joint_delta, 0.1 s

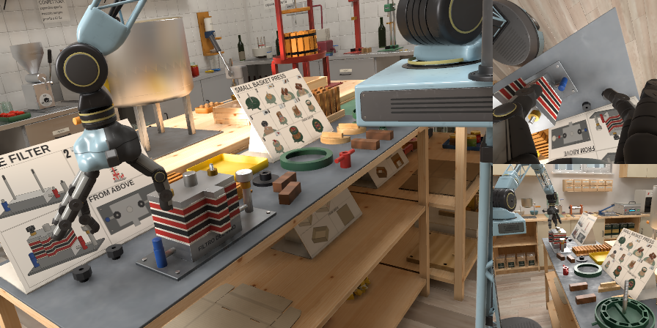R joints -53 45 -5 94 1 44 -3, 528 523 162, 0 -7 -100, 63 77 -6, 116, tips 0 -74 176, 30 123 159, 0 66 178, -30 125 157. Torso joints 660. Base. Camera -110 1036 472, 54 -79 -30, -84 -52 -13

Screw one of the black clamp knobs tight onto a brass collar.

R545540558439453508291483t500508499i500502498m500488500r500500500 B500500500
